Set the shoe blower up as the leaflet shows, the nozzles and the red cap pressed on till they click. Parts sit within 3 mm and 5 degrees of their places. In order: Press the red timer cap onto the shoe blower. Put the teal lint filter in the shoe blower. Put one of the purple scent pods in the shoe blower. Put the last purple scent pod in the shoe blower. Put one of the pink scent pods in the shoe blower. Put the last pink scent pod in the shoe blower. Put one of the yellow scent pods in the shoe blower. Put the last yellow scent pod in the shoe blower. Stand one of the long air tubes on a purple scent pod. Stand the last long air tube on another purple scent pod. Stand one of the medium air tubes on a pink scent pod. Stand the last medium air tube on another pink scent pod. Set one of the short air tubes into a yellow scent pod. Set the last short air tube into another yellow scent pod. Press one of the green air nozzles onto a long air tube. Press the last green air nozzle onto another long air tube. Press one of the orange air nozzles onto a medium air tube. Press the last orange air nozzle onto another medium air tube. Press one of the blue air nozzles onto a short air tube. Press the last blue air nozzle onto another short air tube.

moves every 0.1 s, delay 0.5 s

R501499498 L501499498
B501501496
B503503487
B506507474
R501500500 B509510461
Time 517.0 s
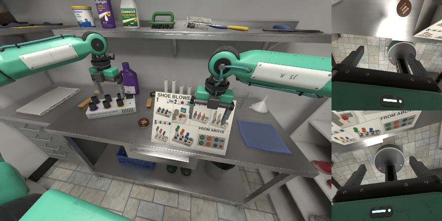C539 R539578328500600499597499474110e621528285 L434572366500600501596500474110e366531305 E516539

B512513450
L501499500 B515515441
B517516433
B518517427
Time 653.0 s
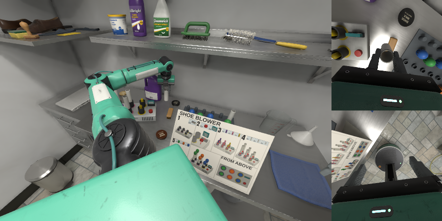C541 R604577262500600499543499410110e624526171 L496611431501598521600500494032e422565366 E565540

L449497506501497500500
L459497505501497500500
L470498503500497501500
L484498501500498501500
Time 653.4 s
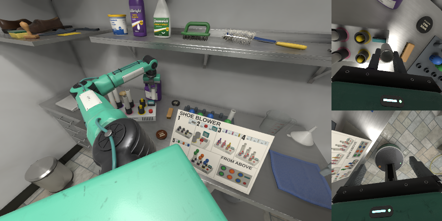C541 R604577262500600499543499410110e624526172 L472610434501598521600500498032e410570356 E565540

hold
hold
hold
L500506498500500499500e501505500
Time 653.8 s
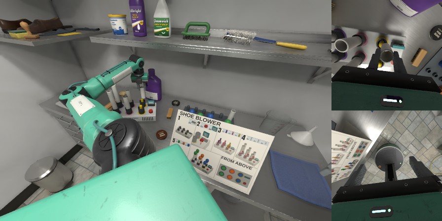C541 R604577262500600499543499410110e625526172 L453610437500598521600499503032e403572349 E565540

L500515498500500498500
L500520498
L499521498
L499522499
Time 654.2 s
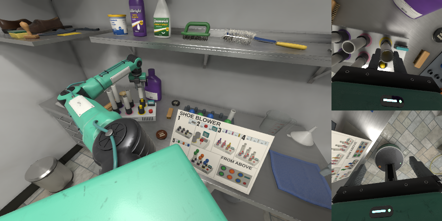C541 R604577262500600499543499410110e624526172 L450610437499598521600500504032e402572348 E565540

L499522499
L499519498e501505500
L499514498
L500507498
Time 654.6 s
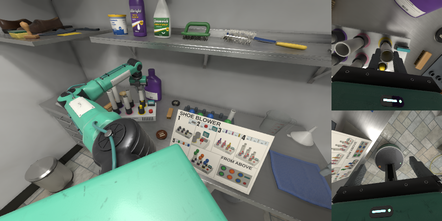C541 R604577262500600499543499410110e625526172 L451617437500598521600499504032e402574347 E565540

hold
hold
hold
L499500499500500500513
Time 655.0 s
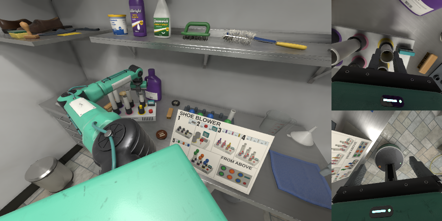C541 R604577262500600499543499410110e624526172 L450626437501598521600499504032e401575346 E565540

hold
hold
hold
L500489498
L500473498
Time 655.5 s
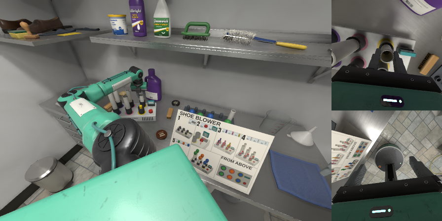C541 R604577262500600499543499410110e624526172 L451627437500598521600499504032e401575346 E565540

L506462498500500500510
L515459496500502500500e507495509
L529466494500503500500e511496513
L542479492500503500500e516495518
